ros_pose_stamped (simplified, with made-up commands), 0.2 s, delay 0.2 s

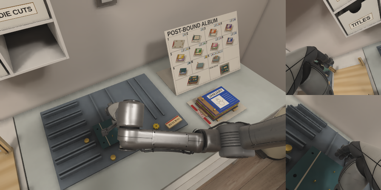R 619 -170 815, 2 -1 -100, 91 -41 2, 104, tips 8 -20 127, 25 123 129, 7 123 129, -12 123 125. L 673 252 1166, 0 0 -100, -100 0 0, 104, tips 9 10 133, 25 -112 135, 7 -113 135, -11 -113 131. Base. Camera 280 118 1473, 40 -54 -74, -81 -59 0
right_pose: {position: {x: 0.6194, y: -0.1696, z: 0.8151}, orientation: {x: 0.841, y: 0.541, z: 0.005, w: 0.009}}
right_gripper: {position: 0.1037}
right_thumb: {thumb_x: 0.0077, thumb_y: -0.0199, thumb_z: 0.1272}
right_index: {index_x: 0.0247, index_y: 0.1227, index_z: 0.1289}
right_middle: {middle_x: 0.0069, middle_y: 0.1227, middle_z: 0.1294}
right_ring: {ring_x: -0.0116, ring_y: 0.1233, ring_z: 0.1255}
left_pose: {position: {x: 0.6733, y: 0.2517, z: 1.1659}, orientation: {x: 0.707, y: -0.707, z: -0.001, w: 0.001}}
left_gripper: {position: 0.1037}
left_thumb: {thumb_x: 0.0088, thumb_y: 0.0099, thumb_z: 0.1331}
left_index: {index_x: 0.0249, index_y: -0.1125, index_z: 0.1348}
left_middle: {middle_x: 0.0065, middle_y: -0.1125, middle_z: 0.1353}
left_ring: {ring_x: -0.0113, ring_y: -0.1132, ring_z: 0.1313}
base: {forward: 0.0000, left: 0.0000, turn_left: 0.000}

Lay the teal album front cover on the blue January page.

right_pose: {position: {x: 0.6193, y: -0.1701, z: 0.7993}, orientation: {x: 0.841, y: 0.541, z: 0.005, w: 0.009}}
right_thumb: {thumb_x: 0.0081, thumb_y: -0.0202, thumb_z: 0.1271}
right_index: {index_x: 0.0246, index_y: 0.1228, index_z: 0.1284}
right_middle: {middle_x: 0.0068, middle_y: 0.1226, middle_z: 0.1287}
left_pose: {position: {x: 0.6733, y: 0.2518, z: 1.1659}, orientation: {x: 0.707, y: -0.707, z: -0.001, w: 0.000}}
base: {forward: 0.0001, left: -0.0001, turn_left: 0.000}
